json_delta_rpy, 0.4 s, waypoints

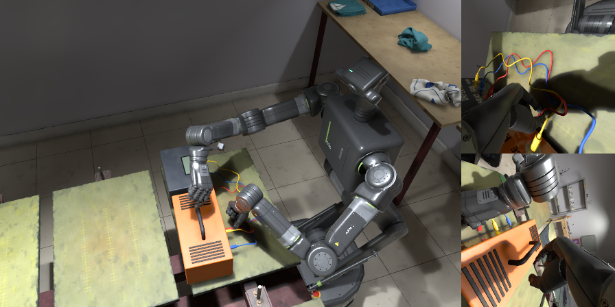R 629 80 206, 50 17 -85, -31 95 1, 17, tips 15 24 124, 15 70 126, 6 43 74, -10 40 66, -21 39 59. L 488 106 25, 42 26 -87, 30 86 41, 0, tips 15 -36 125, 16 -54 126, 7 -44 69, -10 -40 61, -21 -40 55. Base. Camera 712 875 1286, -17 -66 -73, -97 25 1

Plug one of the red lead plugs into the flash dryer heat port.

{"right": {"position": {"x": -0.1, "y": 0.0, "z": 0.1}, "thumb": {"thumb_x": 0.2, "thumb_y": 0.1, "thumb_z": 0.0}, "index": {"index_x": 0.6, "index_y": 0.0, "index_z": 0.0}, "middle": {"middle_x": 0.6, "middle_y": 0.1, "middle_z": -0.4}, "ring": {"ring_x": 0.0, "ring_y": 0.0, "ring_z": -0.5}, "little": {"little_x": 0.3, "little_y": 0.1, "little_z": -0.1}}, "left": {"position": {"x": -1.6, "y": -18.9, "z": 16.7}, "rotation": {"roll": -11.9, "pitch": -5.6, "yaw": 6.9}, "thumb": {"thumb_x": 0.9, "thumb_y": -4.4, "thumb_z": -1.2}, "index": {"index_x": 0.1, "index_y": 4.2, "index_z": -1.0}, "middle": {"middle_x": 0.0, "middle_y": 0.0, "middle_z": 0.3}, "ring": {"ring_x": -1.0, "ring_y": -0.7, "ring_z": 1.2}, "little": {"little_x": 0.4, "little_y": -0.1, "little_z": -0.1}}, "base": {"forward": -0.1, "left": 0.0, "turn_left": 0.0}}
